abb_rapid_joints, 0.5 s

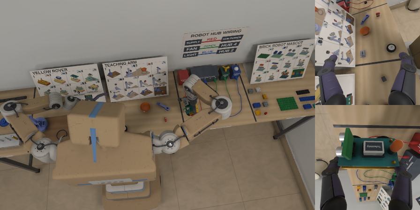R joints 120 66 -125 113 -82 -5 132, 341 -482 155, 9 -19 -98, 100 5 8, 125, tips 0 -74 146, 0 68 147. L joints 87 48 -104 123 -28 -3 152, 353 70 171, 14 -74 -65, -98 0 -21, 126, tips 0 85 140, 0 -83 141. Torso joints 528. Base. Camera -248 -202 1437, 42 -4 -91, -7 -100 1
T_ROB_R: MoveAbsJ [119.6,66.3,-124.8,113.1,-82.2,-4.5,131.6], vmax, fine, tool0;
T_ROB_R: g_MoveTo 125.3;
T_ROB_R: Set_thumb [0.0,-73.6,146.1];
T_ROB_R: Set_index [0.0,68.3,147.2];
T_ROB_L: MoveAbsJ [86.8,48.4,-103.7,122.8,-28.2,-3.2,151.5], vmax, fine, tool0;
T_ROB_L: g_MoveTo 126.1;
T_ROB_L: Set_thumb [0.0,84.9,139.9];
T_ROB_L: Set_index [0.0,-83.5,140.8];
Set_torso [527.7];
Set_base [0.0,0.0,0.0];

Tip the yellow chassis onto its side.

T_ROB_R: MoveAbsJ [114.7,59.0,-117.0,122.6,-70.1,4.0,149.2], vmax, fine, tool0;
T_ROB_R: g_MoveTo 110.6;
T_ROB_R: Set_thumb [0.0,-24.6,149.9];
T_ROB_R: Set_index [0.0,0.9,141.4];
T_ROB_L: MoveAbsJ [86.6,48.4,-103.8,122.8,-28.0,-3.3,151.3], vmax, fine, tool0;
T_ROB_L: Set_thumb [0.0,84.8,140.0];
T_ROB_L: Set_index [0.0,-83.7,140.7];
Set_torso [528.9];
